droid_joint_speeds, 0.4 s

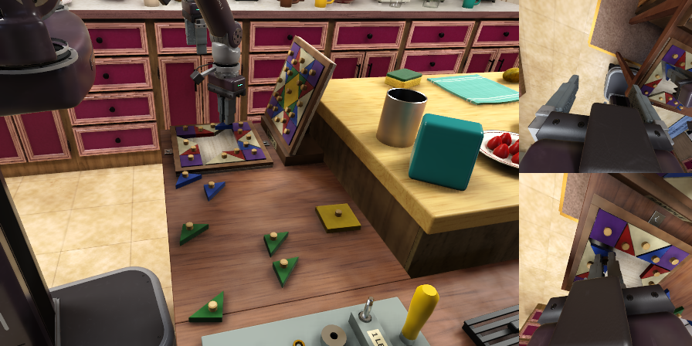R joints -32 55 36 55 -1 34 8, 462 57 56, 1 -1 -100, 41 -91 1, 12. L joints 14 34 17 100 1 29 -14, 450 283 196, 1 0 -100, 0 -100 0, 94. Torso joints 788. Base. Camera 132 -820 502, 37 74 -55, 91 -42 5

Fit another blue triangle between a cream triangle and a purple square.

[-0.01, 0.16, -0.04, -0.11, 0.00, -0.02, 0.01, 1.00, 0.00, 0.00, 0.00, 0.00, 0.00, 0.00, 0.00, 0.00, 0.000, 0.000, 0.000, 0.000]
